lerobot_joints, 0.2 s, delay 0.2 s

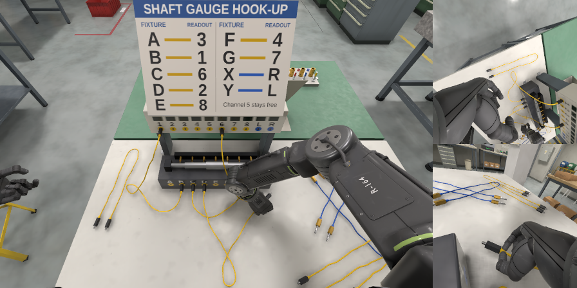R joints 69 9 -134 73 81 -76 -133, 410 -176 26, 36 -24 -90, -77 -63 -14, 0, tips 15 30 91, 16 44 92, 5 37 55, -8 33 49, -18 34 45. L joints 40 104 -73 96 152 -56 70, 364 442 313, 36 -92 -16, -1 -17 98, 23, tips 13 -15 90, 14 -64 91, 5 -36 63, -8 -34 56, -18 -33 50. Torso joints 940. Base. Head 0 53. Camera 128 3 752, 61 0 -80, 0 -100 0
{"right_j1.pos": 69.0, "right_j2.pos": 9.4, "right_j3.pos": -134.2, "right_j4.pos": 73.5, "right_j5.pos": 80.6, "right_j6.pos": -76.2, "right_j7.pos": -132.6, "right_grip.pos": 0, "right_thumb_x.pos": 14.6, "right_thumb_y.pos": 29.5, "right_thumb_z.pos": 90.5, "right_index_x.pos": 15.9, "right_index_y.pos": 44.0, "right_index_z.pos": 91.6, "right_middle_x.pos": 5.4, "right_middle_y.pos": 36.6, "right_middle_z.pos": 54.9, "right_ring_x.pos": -7.9, "right_ring_y.pos": 33.5, "right_ring_z.pos": 49.4, "right_little_x.pos": -17.8, "right_little_y.pos": 33.8, "right_little_z.pos": 44.8, "left_j1.pos": 39.9, "left_j2.pos": 104.2, "left_j3.pos": -73.0, "left_j4.pos": 96.3, "left_j5.pos": 151.8, "left_j6.pos": -56.5, "left_j7.pos": 69.8, "left_grip.pos": 29, "left_thumb_x.pos": 13.2, "left_thumb_y.pos": -14.6, "left_thumb_z.pos": 90.3, "left_index_x.pos": 13.6, "left_index_y.pos": -64.5, "left_index_z.pos": 90.9, "left_middle_x.pos": 4.9, "left_middle_y.pos": -36.4, "left_middle_z.pos": 62.7, "left_ring_x.pos": -8.3, "left_ring_y.pos": -34.0, "left_ring_z.pos": 55.6, "left_little_x.pos": -18.3, "left_little_y.pos": -33.2, "left_little_z.pos": 50.4, "t1.pos": 940.1, "forward.pos": 0.0, "left.pos": 0.0, "turn_left.pos": 0.0, "pan.pos": -0.1, "tilt.pos": 52.6}

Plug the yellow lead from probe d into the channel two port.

{"right_j1.pos": 71.9, "right_j2.pos": 10.7, "right_j3.pos": -133.7, "right_j4.pos": 78.1, "right_j5.pos": 81.1, "right_j6.pos": -77.7, "right_j7.pos": -131.1, "right_grip.pos": 0, "right_thumb_x.pos": 15.7, "right_thumb_y.pos": 35.7, "right_thumb_z.pos": 87.8, "right_index_x.pos": 17.2, "right_index_y.pos": 38.8, "right_index_z.pos": 88.8, "right_middle_x.pos": 5.4, "right_middle_y.pos": 37.6, "right_middle_z.pos": 53.1, "right_ring_x.pos": -7.9, "right_ring_y.pos": 34.5, "right_ring_z.pos": 47.7, "right_little_x.pos": -17.8, "right_little_y.pos": 34.7, "right_little_z.pos": 43.0, "left_j1.pos": 39.9, "left_j2.pos": 104.2, "left_j3.pos": -73.1, "left_j4.pos": 96.3, "left_j5.pos": 151.8, "left_j6.pos": -56.4, "left_j7.pos": 69.8, "left_grip.pos": 29, "left_thumb_x.pos": 14.0, "left_thumb_y.pos": -14.9, "left_thumb_z.pos": 90.0, "left_index_x.pos": 13.6, "left_index_y.pos": -64.6, "left_index_z.pos": 90.9, "left_middle_x.pos": 4.9, "left_middle_y.pos": -36.4, "left_middle_z.pos": 62.8, "left_ring_x.pos": -8.3, "left_ring_y.pos": -34.0, "left_ring_z.pos": 54.8, "left_little_x.pos": -18.2, "left_little_y.pos": -33.2, "left_little_z.pos": 50.5, "t1.pos": 940.2, "forward.pos": 0.0, "left.pos": 0.0, "turn_left.pos": 0.0, "pan.pos": -0.1, "tilt.pos": 52.6}
